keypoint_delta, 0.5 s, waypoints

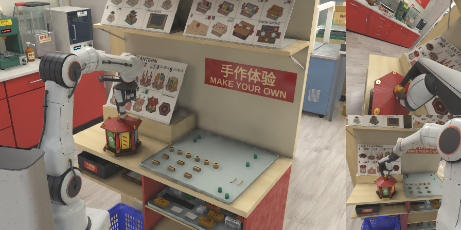R -237 651 1541, -2 100 -2, -28 1 96, 14, tips 20 40 175, 22 86 178, 9 64 88, -14 61 79, -31 59 72. Base. Camera 831, 0 39 92, 100 0 0

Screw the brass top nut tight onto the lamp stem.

R498501497490500514517500488t504508499i502490497m500499501r500500500l501500500 B500500500
